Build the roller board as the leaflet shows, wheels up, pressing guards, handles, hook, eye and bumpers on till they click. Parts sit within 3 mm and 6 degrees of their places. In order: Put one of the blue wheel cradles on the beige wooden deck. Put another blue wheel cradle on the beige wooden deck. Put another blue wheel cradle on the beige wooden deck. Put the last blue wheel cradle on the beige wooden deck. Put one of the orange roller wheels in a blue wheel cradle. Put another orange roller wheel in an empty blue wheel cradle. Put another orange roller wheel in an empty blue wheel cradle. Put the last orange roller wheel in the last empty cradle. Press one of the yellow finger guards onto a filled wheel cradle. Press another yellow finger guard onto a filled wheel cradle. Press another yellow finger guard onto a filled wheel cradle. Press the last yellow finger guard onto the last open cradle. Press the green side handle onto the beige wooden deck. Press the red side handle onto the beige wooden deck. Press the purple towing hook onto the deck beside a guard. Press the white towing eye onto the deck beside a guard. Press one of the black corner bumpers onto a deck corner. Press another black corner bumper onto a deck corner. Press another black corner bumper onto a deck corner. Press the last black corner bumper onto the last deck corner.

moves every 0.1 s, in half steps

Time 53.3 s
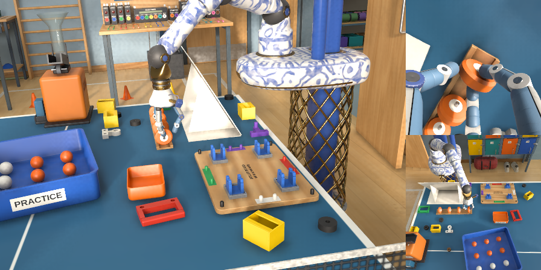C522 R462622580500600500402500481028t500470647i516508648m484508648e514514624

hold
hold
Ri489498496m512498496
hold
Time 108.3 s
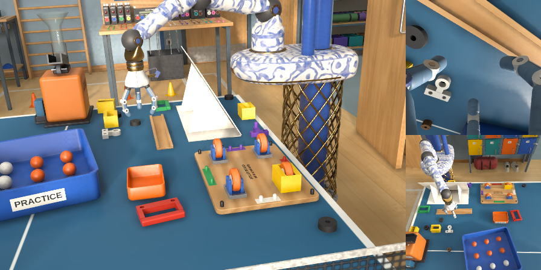C522 R436613612501600500519499402079t500452647i541524647m459524646e494521661

B502470500
B501478500
B501485500
hold
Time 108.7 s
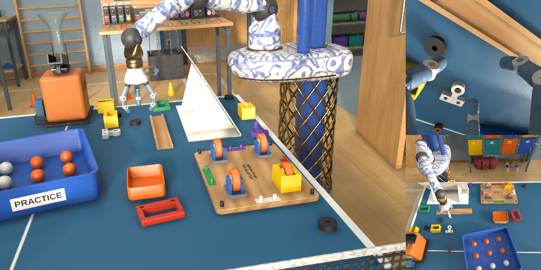C522 R434613620501600499520499402079t500452647i541524647m459524646e491521671

B504495500
B511489499
B520480500
B528472500
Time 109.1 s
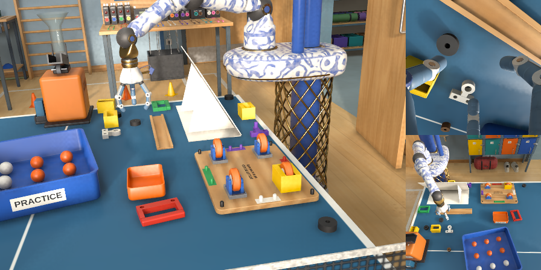C522 R428613625500600500520500402079t500452647i541524647m459524646e486521675

B533467500
B536463500
B537463500
B535465500
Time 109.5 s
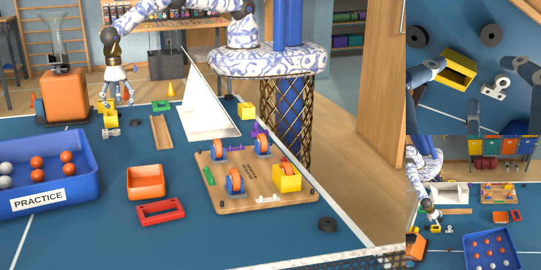C522 R412613636501600500519499402079t500452647i541524647m459524646e469521687

B530469500
B523476500
B515484500
B507494500
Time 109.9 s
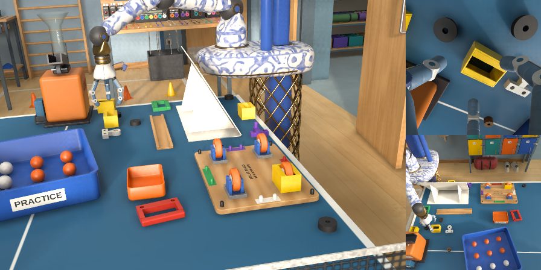C522 R400613646501600499519499402079t500452647i541524647m459524646e457521696

hold
hold
hold
hold
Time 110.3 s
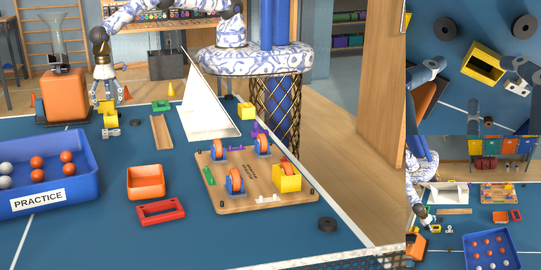C522 R400613645501600500520499402079t500452647i541524647m459524646e457521696

hold
hold
R501510494
R500522490
R501526487501498502500
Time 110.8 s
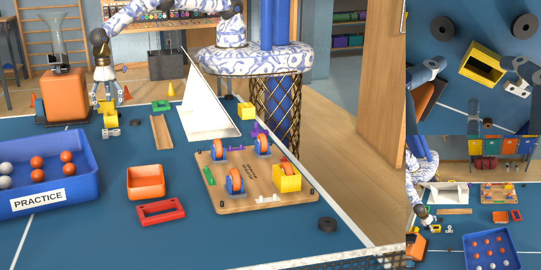C522 R400615644501600500520500402079t500452647i541524647m459524646e457523695

R500522490
hold
R502504499
hold
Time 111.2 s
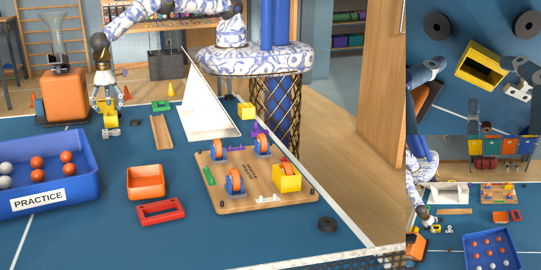C522 R400618643500600500520500402079t500452647i541524647m459524646e457526694

hold
R505508494500502500500
R508520487
R508526490
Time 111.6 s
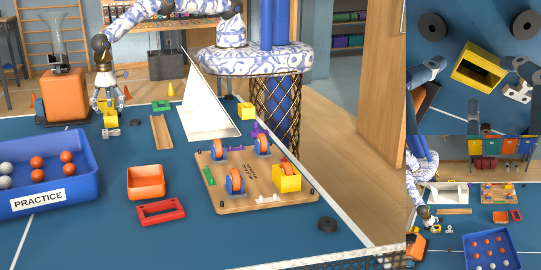C522 R401619642500600500520500402079t500452647i541524647m459524646e457528692

R503526498
R500522500
R499518498
R500516500
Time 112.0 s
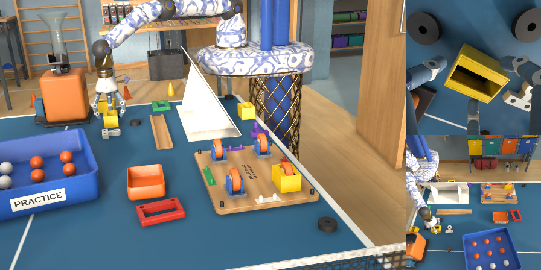C522 R401625641500600500520500402079t500452647i541524647m459524646e457532692

R500512500
R500506500
hold
hold
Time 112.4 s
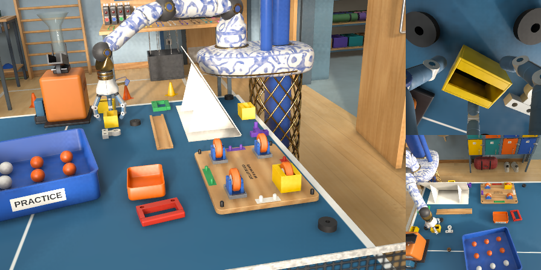C522 R401627641500600500520500402079t500452647i541524647m459524646e457533692

hold
Rt500505500i496497500m504498501
hold
Rt500505500i496497500m504497501
Rt500506500i495498500m504497500
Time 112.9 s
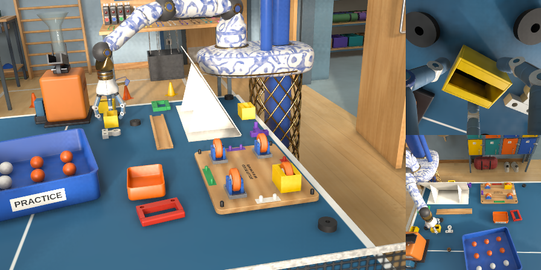C522 R401627641500600500520500402069t500458647i537521647m463521647e457533692

Rt500506500i495498500m505497500
Rt500506500i495497500m505497500
Rt500506500i495497500m505497500
Rt500505499i495497499m506497499
Rt500512496i485491495m515491495
Rt500519493i476486490m524486490
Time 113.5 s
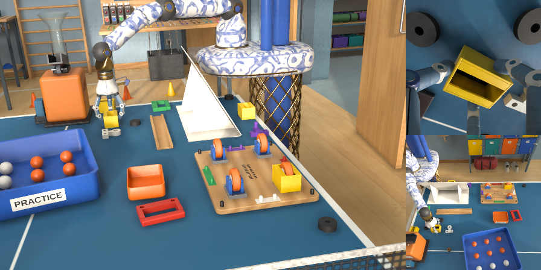C522 R401627641500600500520500402060t500464647i533519647m466520647e457533692

R500486500t500520493i474485489m526485489
R500462500
R500436500
R501416502i475486490
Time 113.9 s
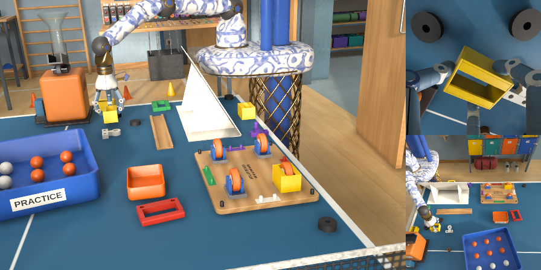C522 R401622641500600500520500402056t500465646i532518646m468519646e458527692

R499404503
R499402503
R500402500
R500402500
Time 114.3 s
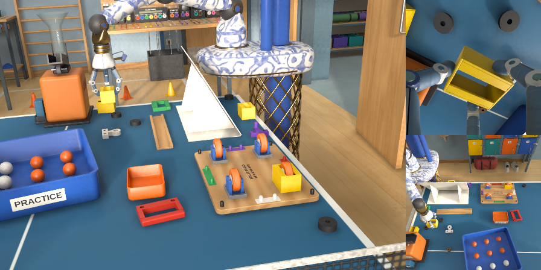C522 R401599641500600500520500402056t500465646i532518646m468519646e459515694

R500412500
R500432500
R502458499
R502482499
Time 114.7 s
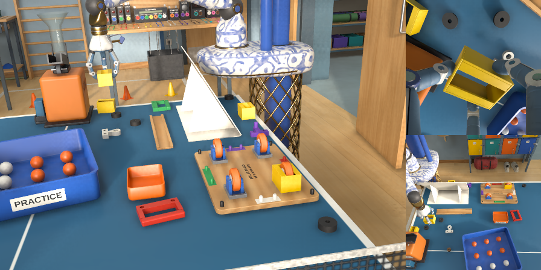C522 R401584641500600500520500402056t500465646i532518646m468519646e461509695

hold
hold
hold
B496504500
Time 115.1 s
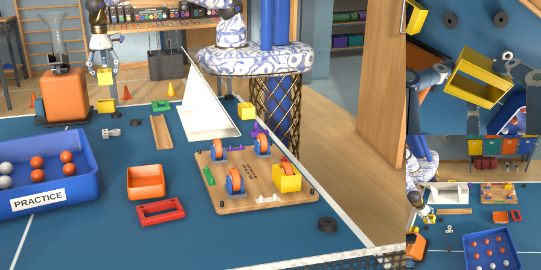C522 R402584641500600500520500402056t500465646i532518646m468519646e461509695

B489512501
Ri474487490 B482519501
R503498498 B478524501
B477526501
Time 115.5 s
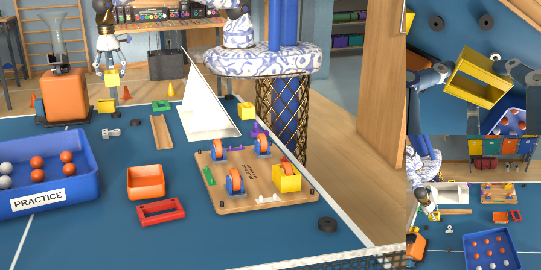C522 R410584634500600500520500402056t500465646i531519646m467518646e469509689

B478524501
B482519501
B489512501
Ri475487490m526487490
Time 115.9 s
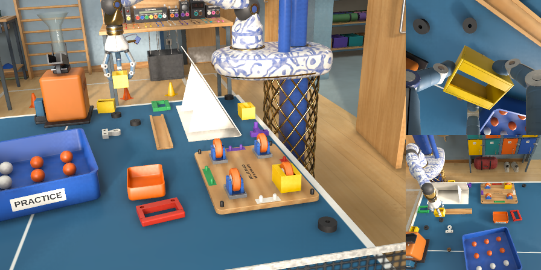C522 R419584627500600500520500402056t500465646i531519646m467518646e478509682

B498502500
B497504500
B495508500
B493512500
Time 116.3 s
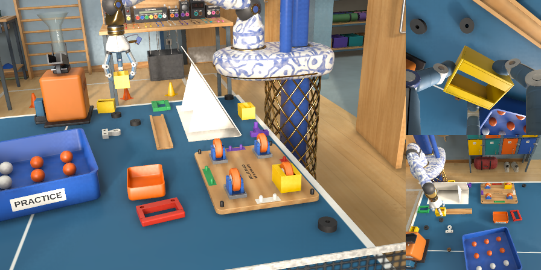C522 R421584625500600500520500402056t500466646i531519646m467519646e480509680

B491515500
B489517500
B487520500
B485523500
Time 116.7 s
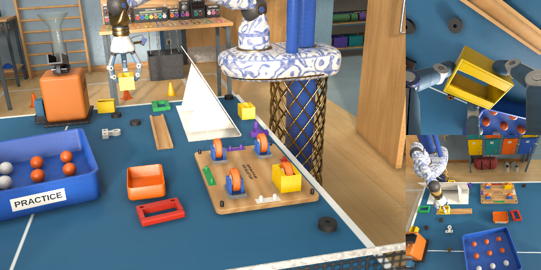C522 R427584618500600500520500402056t500466646i531519646m467519646e485509674

B484525500
B482527500
B480530500
B479532500
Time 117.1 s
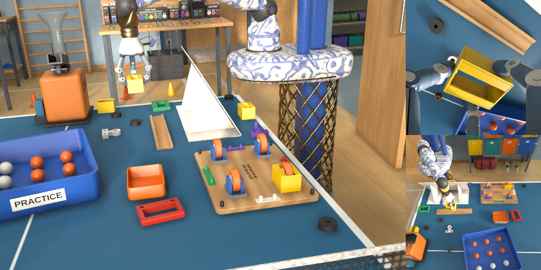C522 R437584608500600500520500402056t500466646i531519646m467519646e495509664

B479534500
B478535500
B476536500
B475538500
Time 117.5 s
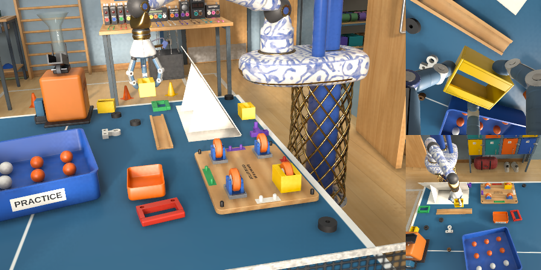C522 R449584594500600500520500402056t500466646i531519646m467519646e507509651

Rm527488490 B475539500
B475540500
B474540500
B474540500
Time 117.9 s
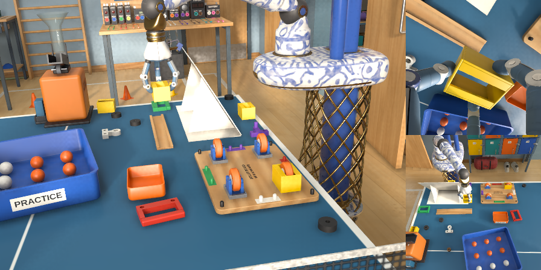C522 R463584579500600500520500402056t500466646i532519646m468519646e520509636

Ri474488490 B474540500
B474540500
B474539499
B475538499
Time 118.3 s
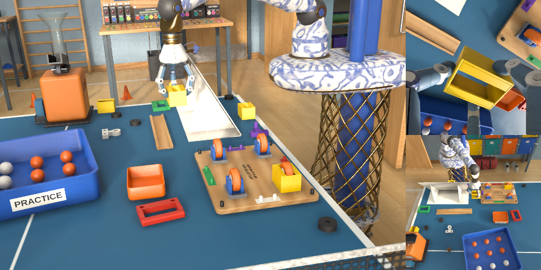C522 R476584565500600500520500402056t500466646i531519646m468519646e534509621

B476538500
B477537500
B477535500
B478533500
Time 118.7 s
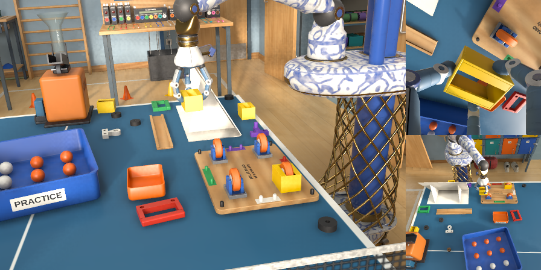C522 R489584551500600500520500402056t500466646i531519646m468519646e547509607

B480531500
B481529500
B483527500
B484525500
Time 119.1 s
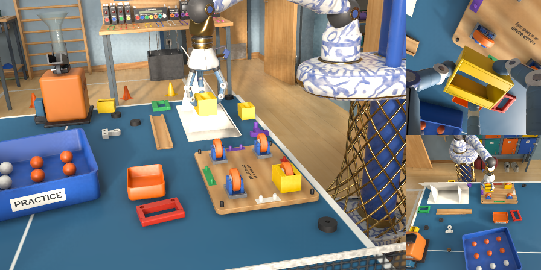C522 R498584542500600500520500402056t500466646i531519646m468519646e557509596

B486522500
Rt500518494i473489489 B488519500
B490516500
B491513500
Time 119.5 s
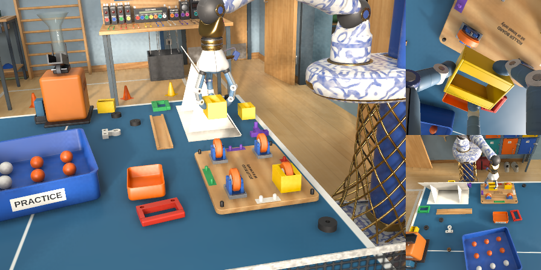C522 R504584534500600500520500402056t500466646i531519646m467519646e564509589

B493510500
B495508500
hold
hold
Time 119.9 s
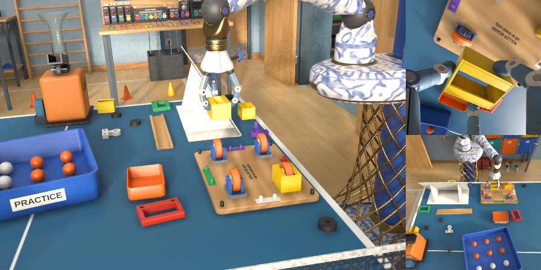C522 R507584531500600500520500402056t500466646i531519646m467519646e567509586

hold
hold
hold
hold
hold
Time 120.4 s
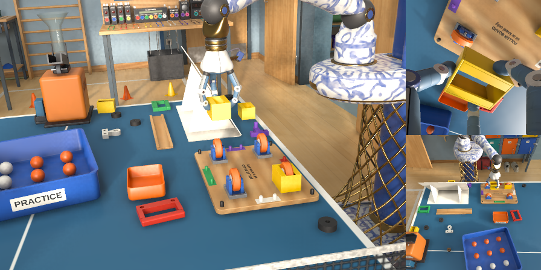C522 R507584531500600500520500402056t500466646i531519646m467519646e567509586

R521508510
R544520521
R564526534500502500500
R575532539
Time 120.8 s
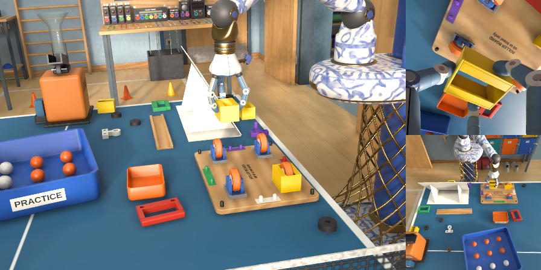C522 R515587535500600500519500402056t500466646i531519646m467519646e570499590

R581536541500502500500
R583538543
R581542541501502497500
R576544537
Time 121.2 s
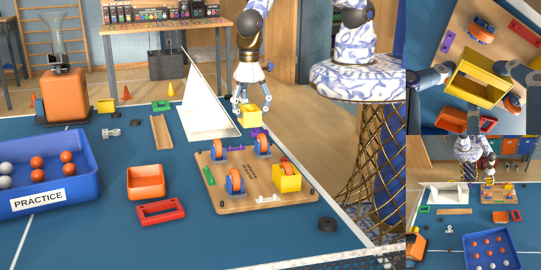C522 R532596544499600500518500402056t500466646i531520646m467519646e576487595

R558540528
R537534518
R518522509t500517494m528488489
hold
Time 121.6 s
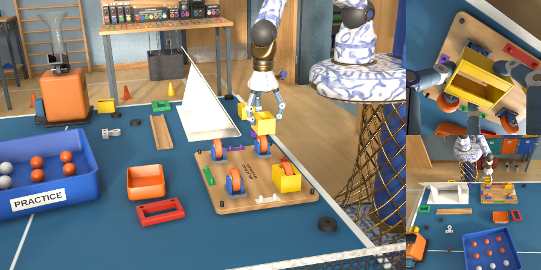C522 R541603549500600500517500402056t500466646i531520646m467519646e578485595

hold
hold
R497506502500502500500
R492514503498502501500
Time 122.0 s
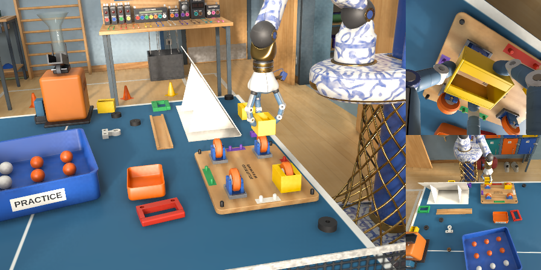C522 R540604549500600500517500401056t500466646i531520646m467519646e577485595

R494528502
R498538501
R500544500
R500542500
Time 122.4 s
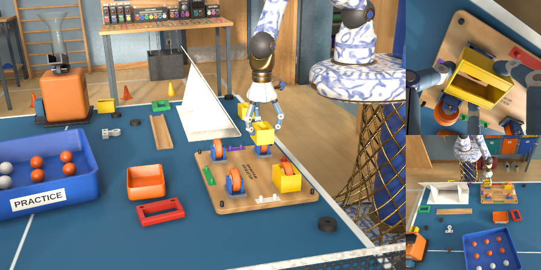C522 R540613549500600500517500401056t500466646i531520646m467519646e574489593

R500538500
R500534500
R500532500
R500528500
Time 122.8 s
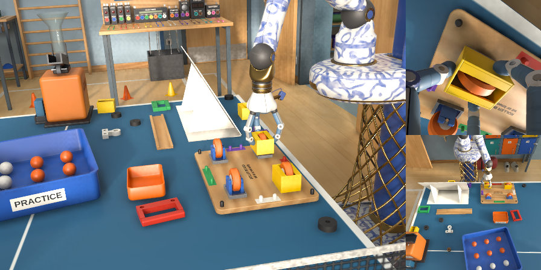C522 R540619549500600500517500401056t500466646i531520646m467519646e572494591

R500522500
R500514500
R500508500
hold
hold
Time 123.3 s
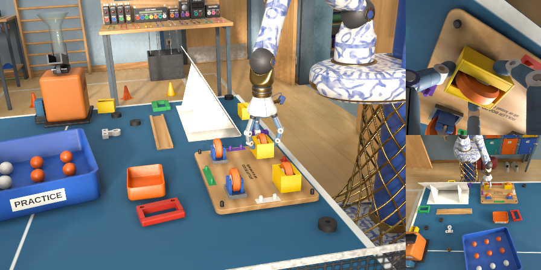C522 R540623549500600500517500401056t500466646i531520646m468520646e571497590

R500504500t500526489i462481479m539481479
R500508500t500534484i455477470m546477470
R500512500i454477470
R500516500t500533484m546476470
R502520499
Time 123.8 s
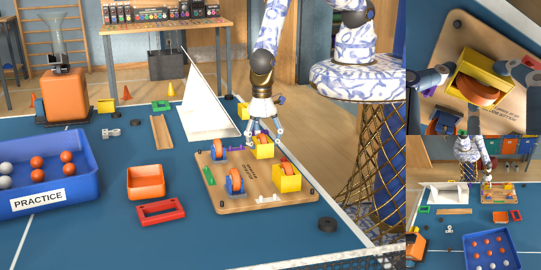C522 R539623549499600499517499401055t500468645i531519645m468519646e571497590

R502524499t500534482i457474471m544474471
R500528500
R500532500
R500536500
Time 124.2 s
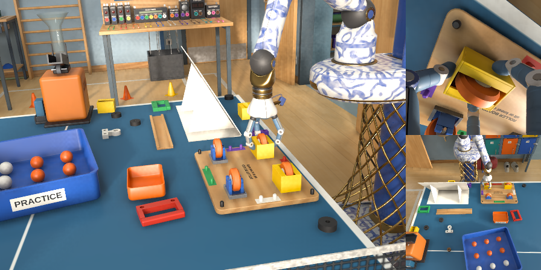C522 R540624549499600499517499401054t500467644i531518645m468518645e571498590

R499502498
Rt500534484i457475474m543475473
hold
hold
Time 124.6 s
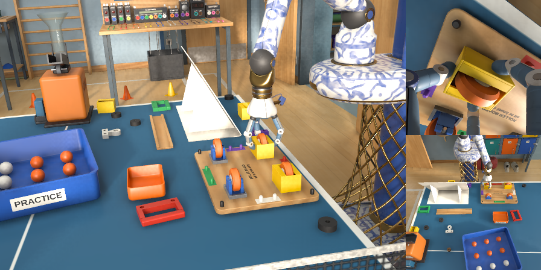C522 R540624549499600499516499401054t500467645i531517645m468518645e571497590

hold
hold
R500502500
R500500500
Rt500535483i457476472
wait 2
Rt500519493i475486490m525486490
Rt500499500i499500500m501500500
Ri501500500m499500500
Rt500499500i501500500
Rt500499500i501500500m499500500
Rt500498500i501501500m499501500
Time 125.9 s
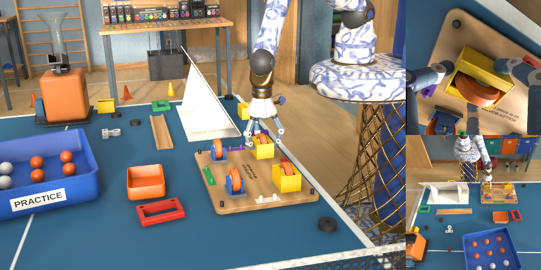C522 R540623549499600499517500401061t500463645i534519646m465519646e571497590

Rt500491501i507505501m493505501
Rt500490501i507505501
hold
Rt500497501
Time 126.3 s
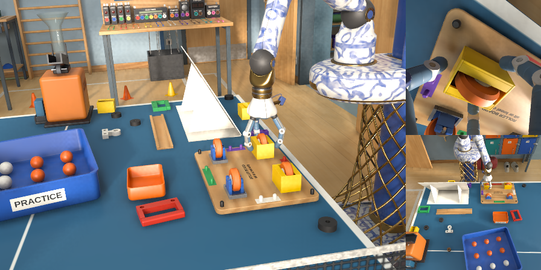C522 R540624549499600500517500401078t500453646i541523647m459524647e571497590

hold
hold
R501486502
R501460504
R499446527
